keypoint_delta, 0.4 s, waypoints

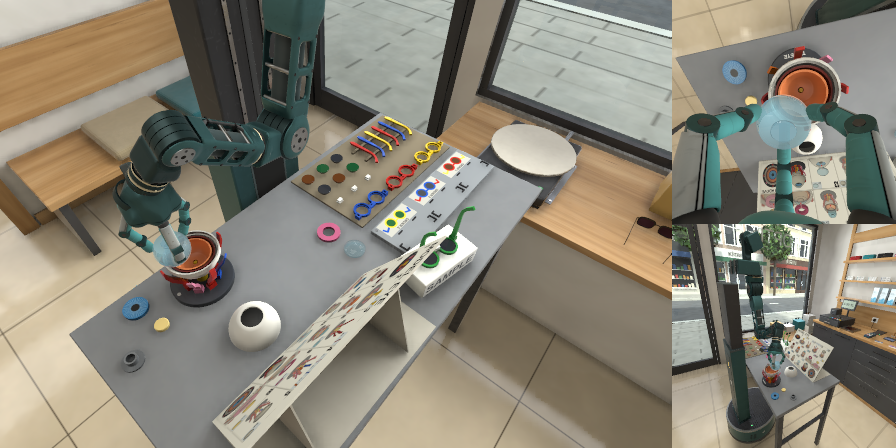R -307 588 461, 0 100 -1, 99 0 15, 58, tips 0 -37 152, 32 18 152, -32 19 152. Base. Camera 759, 1 75 66, 100 -1 0

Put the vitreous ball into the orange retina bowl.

R513530529516500509488500495t500508498i489493497m510493497 B500500500
